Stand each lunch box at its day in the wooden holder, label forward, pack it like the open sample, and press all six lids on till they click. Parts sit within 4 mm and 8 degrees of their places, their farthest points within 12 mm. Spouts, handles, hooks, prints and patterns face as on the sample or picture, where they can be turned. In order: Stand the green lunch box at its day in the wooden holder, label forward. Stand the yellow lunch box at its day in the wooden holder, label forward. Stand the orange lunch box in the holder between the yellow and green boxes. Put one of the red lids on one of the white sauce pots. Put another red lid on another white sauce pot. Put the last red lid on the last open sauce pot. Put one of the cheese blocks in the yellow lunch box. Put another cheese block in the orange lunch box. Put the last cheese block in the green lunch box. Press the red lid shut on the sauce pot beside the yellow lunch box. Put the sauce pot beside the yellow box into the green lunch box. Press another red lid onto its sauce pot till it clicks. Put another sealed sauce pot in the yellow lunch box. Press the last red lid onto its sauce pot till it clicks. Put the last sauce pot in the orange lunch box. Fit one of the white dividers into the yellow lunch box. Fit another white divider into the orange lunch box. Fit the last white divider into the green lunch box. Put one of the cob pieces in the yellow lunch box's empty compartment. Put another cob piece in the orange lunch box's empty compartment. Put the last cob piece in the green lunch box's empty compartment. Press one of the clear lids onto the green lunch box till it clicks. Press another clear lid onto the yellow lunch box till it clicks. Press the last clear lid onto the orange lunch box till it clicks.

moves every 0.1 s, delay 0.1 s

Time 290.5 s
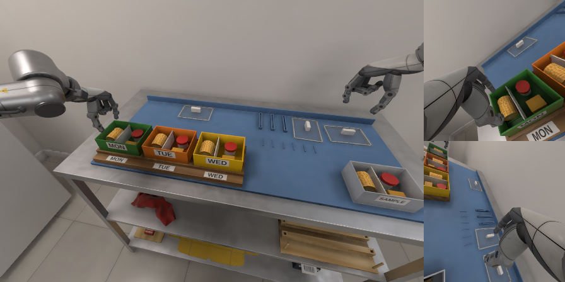C542 R605567364500600500443500582036t513515634i516587636m507547580r489543571e647522261 L413589375500600500478500402036t513485634i516412636m507453578r489457569e355532278 E500542

Lm500500501
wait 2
Lt500501500i500499500m500500501
Lt499506501i502493501m499499512
Lt498515501i505484501m498488535
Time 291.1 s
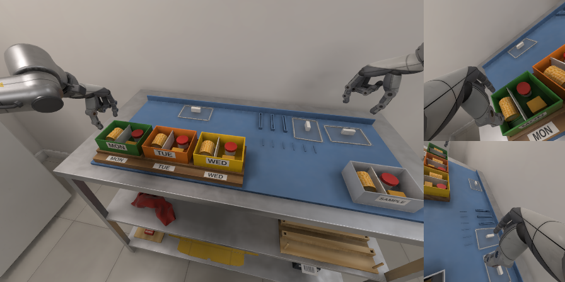C542 R605567364500600500443500582036t513515634i516587636m507547580r489543571e647522261 L413587375500600500478500402036t513485634i516412636m507453580r489456571e355531278 E500542

Lt497520499i506479499m499457549
Lt497517498i507484498m501443538
Lm502450516
Lm501474503
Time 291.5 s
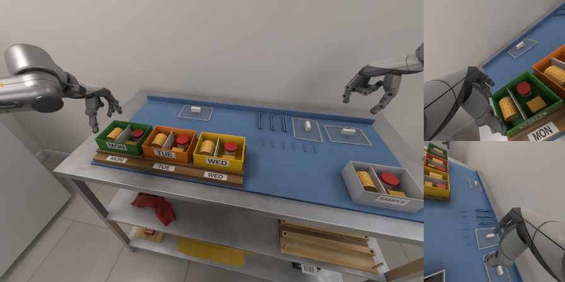C542 R605567364500600500443500582036t513515634i516587636m507547580r489543571e647522261 L413587375500600499478500402087t509506634i523390635m506414633r489456571e355531278 E500542

hold
hold
L504498503t501495501i500505501m500505500
L510497508t501492501i500509501m500509500
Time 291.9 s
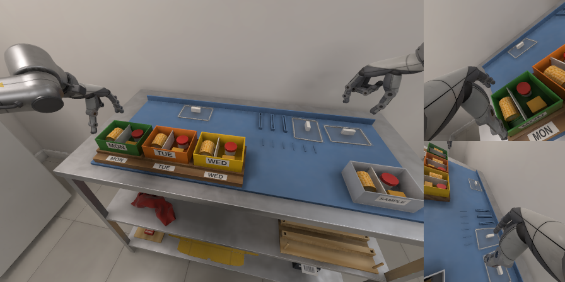C542 R605567364501600500443500582036t513515634i516587636m507547580r489543571e647522261 L413587375500600499478500402103t509510633i526388635m507388636r489456571e355531278 E500542

L518499514t502490500i500511500m500511499
L523502518t502490500i500510500m500510500
L527505521t502491500i500510500m500510500
L530506523t501491500i500510500m500510500e520507533
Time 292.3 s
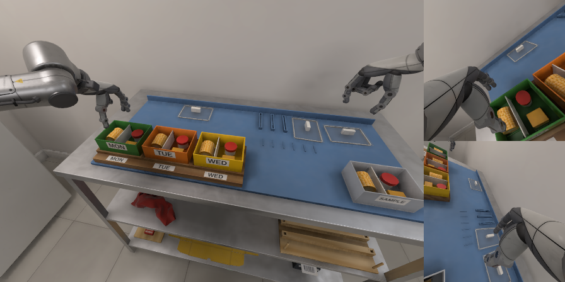C542 R605567364501600500443500582036t513515634i516587636m507547580r489543571e647522261 L420587381500600499478499402081t511498634i526401636m507400635r489456571e358533286 E500542

L532506525t502490500i500510500m500511500
L533506525t502490500i500510500m500511500
L533507526t502490500i500510500m500511500
L533507526t502490500i500511500m500510500
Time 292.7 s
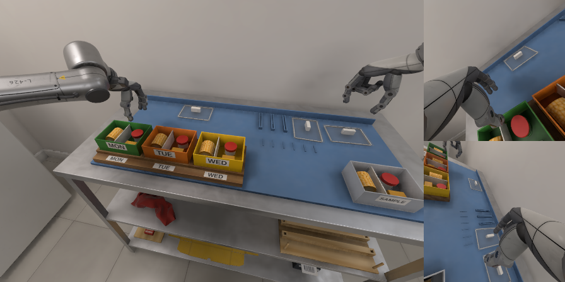C542 R605567364501600500443500582036t513515634i516587636m507547580r489543571e647522260 L434590392500600499478499402055t513486634i525414636m507414635r489456571e368536300 E500542

L533507526t502491500i500506500m500505500
L533507526t501492500i500506500m500505500
L533506526t500497500m500504500
L533507526t500497500e535507525
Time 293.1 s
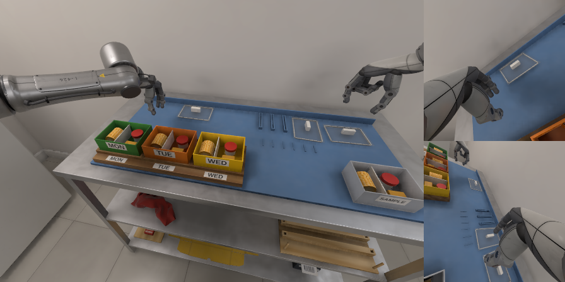C542 R605567364501600500443500582036t513515634i516587636m507547580r489543571e647522260 L449594403500600499478499402034t514474634i526424636m507424635r489456571e381541313 E500542

L533507525t500494499i500504499m500503499r500500499
L532507525t500499500i500501500m500501500r500501500
L531507525r500500501
L530506524r500500501
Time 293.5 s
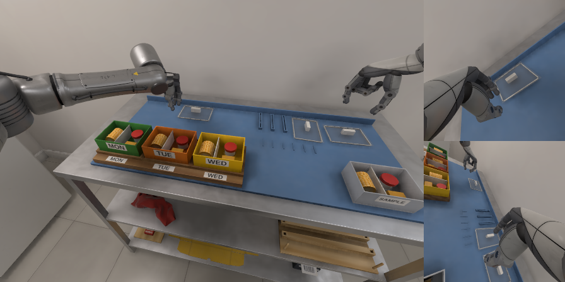C542 R605567364501600500443500582036t513515634i516587636m507547580r489543571e647522260 L463598415500600499478499402025t515470634i526429635m506428635r489457571e397544324 E500542

L528505522i500499500
L525505520
L520505517
L516505513
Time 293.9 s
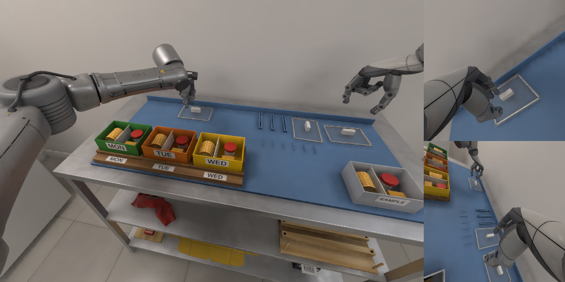C542 R605567364501600500443500582036t513515634i516587636m507547580r489543571e646522260 L476601425500600498478499402028t515472634i526427636m507427635r489457572e414547330 E500542

L510507508
L504508504
L500505501
hold
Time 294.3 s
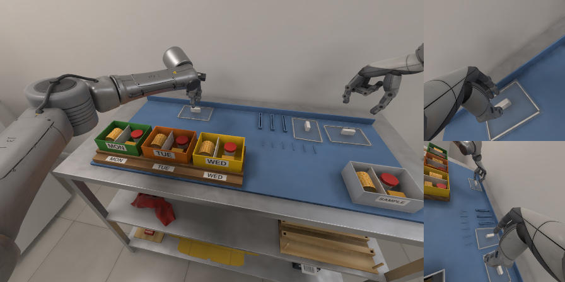C542 R605567364500600500443500582036t513515634i516587636m507547580r489543571e646522260 L481604430500600499478499402028t515472634i526427636m507427635r489457572e422550332 E500542

L499499498501499500500
hold
hold
hold
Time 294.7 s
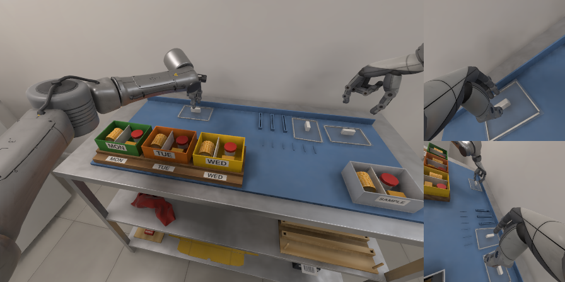C542 R605567364500600500443500582036t513515634i516587636m507547580r489543571e646522260 L481604430500600500479500402028t515472634i526427636m507427635r489457572e422551332 E500542

hold
hold
L498498499
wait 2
L499499498
hold
L499500498
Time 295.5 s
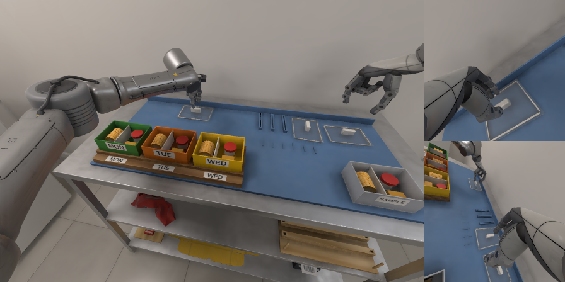C542 R605567364500600500443500582036t513515634i516587636m507547580r489543571e646522260 L481604430500600500479500402028t515472634i526427636m507427635r489457572e422550332 E500542

L498506498e503502500
L497511498
L498513498
L499512498
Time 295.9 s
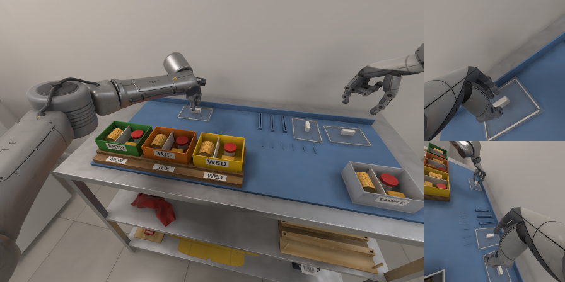C542 R605568364500600500443500582036t513515634i516587636m507547580r489543571e646522260 L481608430500600500479500402028t515472634i526427636m507427635r489457572e422551332 E500542

L499509498
L499506498
hold
hold
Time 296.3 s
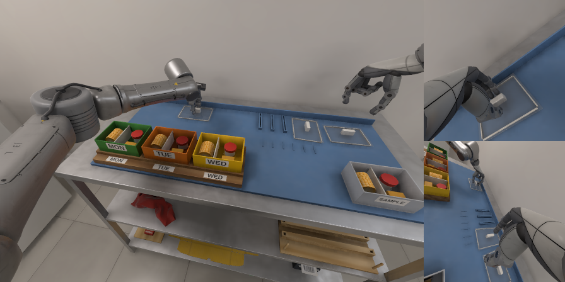C542 R605568364500600500443500582036t513515634i516587636m507547580r489543571e646522260 L481612429500600500479500402028t515472634i526427636m507427635r489457572e422554332 E500542

Lt500498500i500503500m500502500
Lt501495500i500506500m500505500
Li500506500m500505500
L499499499t501496500i500506500m500505500
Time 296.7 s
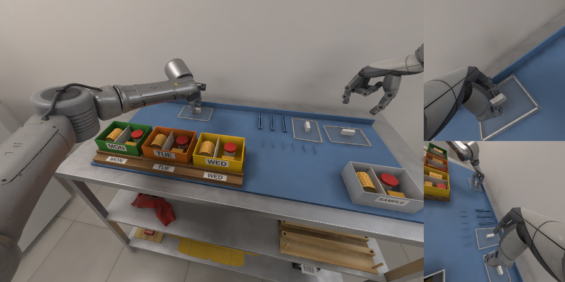C542 R605568364500600500443500582036t513515634i516587636m507547580r489543571e646522260 L481612429500600500479500402021t515469634i526431636m506431635r489457572e422554332 E500542

Lt501496500i500506500m500505500
Li500506500m500505500
Lt501496500i500507499m500505500
Lt500501500i500501499m500505500
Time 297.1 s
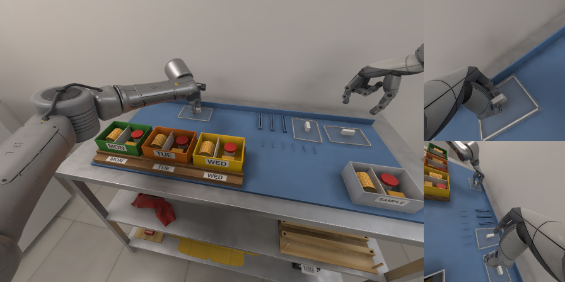C542 R605568364500600500443500582036t513515634i516587636m507547580r489543571e646522260 L481612429500600500479500402012t516465634i526438636m506437636r489457572e422554332 E500542

Lt500496499i499504499m500502499
Lt501487496i498507498m500504497r500500497
Lt502479493i498510497m500507496
Lt502477492i498511496m499509496r500500497
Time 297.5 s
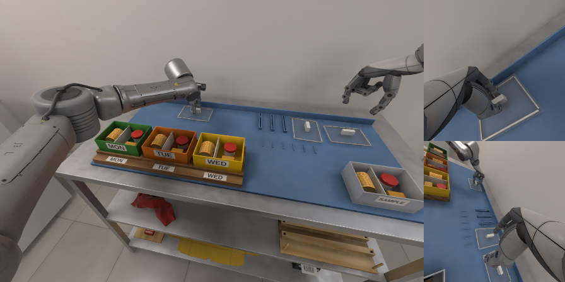C542 R605568364500600500443500582036t513515634i516587636m507547580r489543571e646522260 L481612429500600500479500402009t516465634i526439636m507438635r489457570e422554332 E500542

Lt502478492r500500497
Lt502478493i498512496m499509496r500500497
Lt502478492r500500497
Lt502478492r500499497
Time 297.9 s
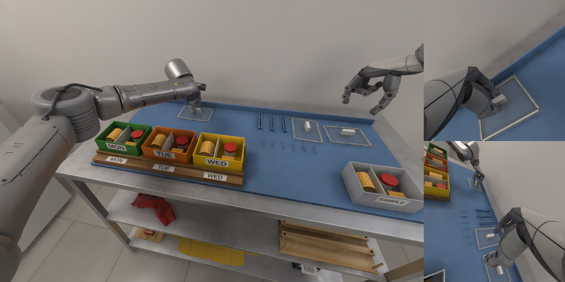C542 R605568364500600500443500582036t513515634i516587636m507547580r489543571e646522260 L481612429500600500479500402008t516464634i527440636m506439635r489457566e422554332 E500542

Lt502478492r500499497
L499498499t502478492r500499497
L499492499t502478492r500499497
L499483498t502478492
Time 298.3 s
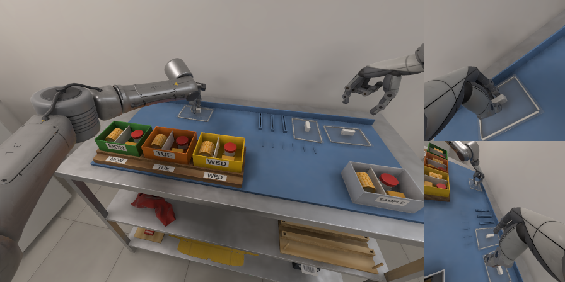C542 R605568364500600500443500582036t513515634i516587636m507547580r489543571e646522260 L481612429500600500479500402008t516464634i527440636m506439635r489455562e422554332 E500542

L498472497t502478492r500499499
L496463496t502478492r500499499
L491458490t502478492i496512495e489476497
L483458482t502478492e477473493
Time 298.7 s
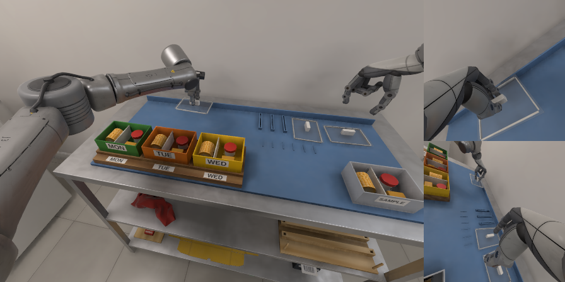C542 R605568364500600500443500582036t513515634i516587636m507547580r489543571e646522260 L480599428500600500479500402008t516464634i527440636m506439635r489454560e420549332 E500542

L473468473t502478492
L466480467500500500500t502478492
L463492463500500500500t502478492
L462497462500500501500t502478492
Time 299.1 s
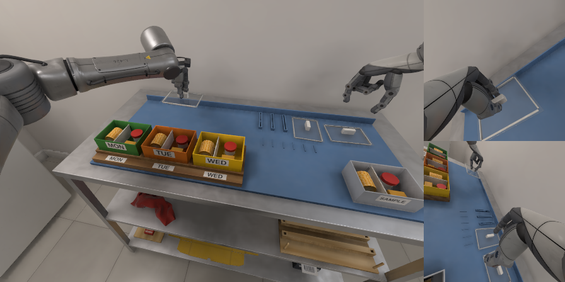C542 R605566364500600500443500582036t513515634i516587636m507547580r489543571e646522260 L468586417500600501479501402008t516464634i525439636m506439635r489454560e404539327 E500542

L462500462t502478492
L462501462500501500500t502478492
L462501461t502479492e459496469
L462500461500500500500t502479492e462494467
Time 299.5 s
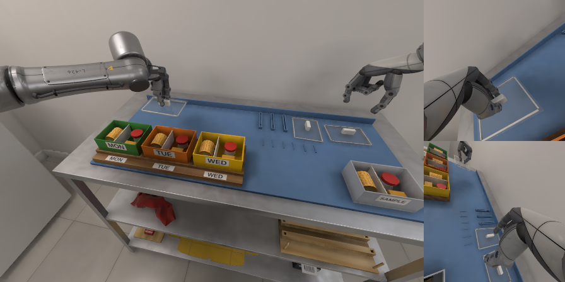C542 R605567364500600500443500582036t513515634i516587636m507547580r489543571e646522260 L452586401499600503478503402008t516464634i525439636m506439635r489454560e383538315 E500542

L462500461t501479492e465493465
L462500462t501479493
L463501464499500500500t501479493
L466500466500500501500t501479493
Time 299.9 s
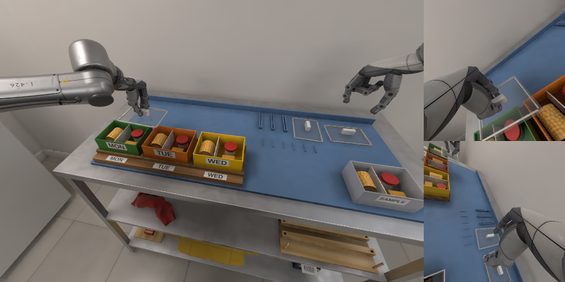C542 R605567364500600500443500582036t513515634i516587636m507547580r489543571e647522260 L436587385499600504479504402008t516464634i525439636m506439635r489454560e367535299 E500542

L471500470t501478492
L477501476t501478492i498512495
L484505484t501478492
L491506490t501479492
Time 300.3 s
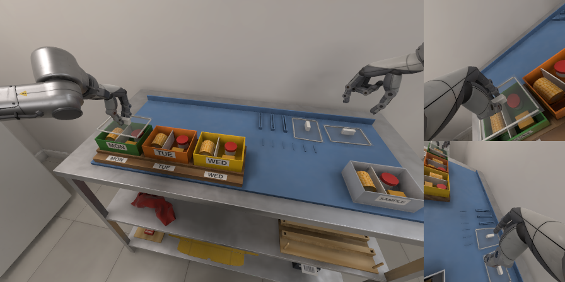C542 R605567364500600500443500582036t513515634i516587636m507547580r489543571e647522261 L425587374498600505479504402008t516464634i526440636m506439635r489454560e358533285 E500542

L496505495t501479492
Lt501479493
Lt501479493
Lt501479493
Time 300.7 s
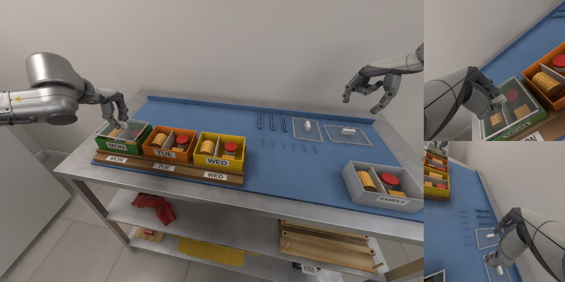C542 R605567364500600500443500582036t513515634i516587636m507547580r489543571e647522261 L424589373498600504479503402008t516464634i526440636m506439635r489454560e356533282 E500542

Lt501478493
Lt501478493
Lt501478492
Lt501478492
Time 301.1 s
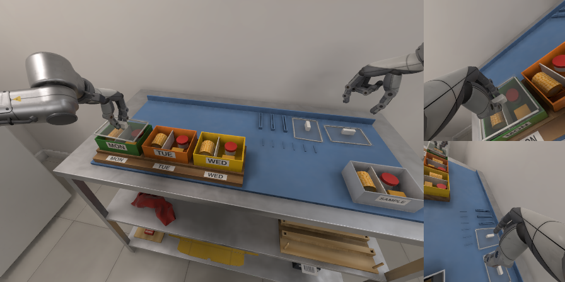C542 R605567364500600500443500582036t513515634i516587636m507547580r489543571e647522261 L424589373498600504479503402008t516464634i526440636m506439635r489454560e356533282 E500542

Lt500478492
Lt500479492
Lt500479492
L500499500t500479492
Lt500479492
L500499499t500479492
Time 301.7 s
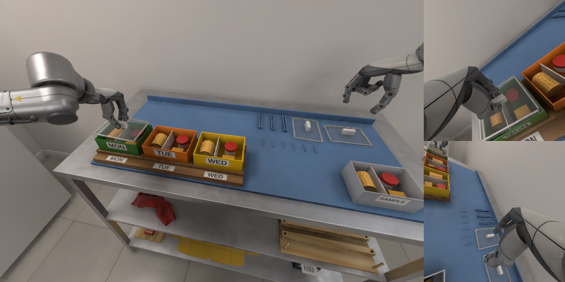C542 R605567364500600500443500582036t513515634i516587636m507547580r489543571e647522261 L424589373498600504479503402008t516464634i526440636m506439635r489454560e356533282 E500542

Lt500479493
Lt500479493
L500500499502499500500t500479493
L500501499506498501500t500478492
L500503498507498501500t500478492
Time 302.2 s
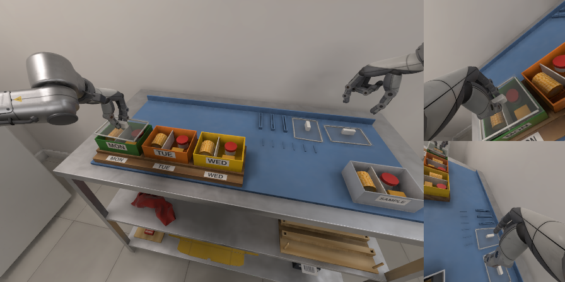C542 R605567364500600500443500582036t513515634i516587636m507547580r489543571e647522261 L424589373498600505479504402008t516464634i526440636m506439635r489454560e356533282 E500542

L500505498t500478492
L501504498t500478492
L502503497t500478492
L501502497499500499500t500478492
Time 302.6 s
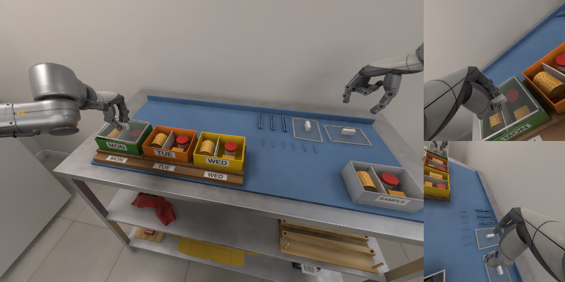C542 R606567364501600500443500582036t513515634i516587636m507547580r489543571e647522261 L424591373497599511481510402008t516464634i526440636m506439635r489454560e355536281 E500542

L500502498497500498500t500479493
L500502499496500498500t500479493
L500503500497500498500t500479493
L500502500498500499500t500478492
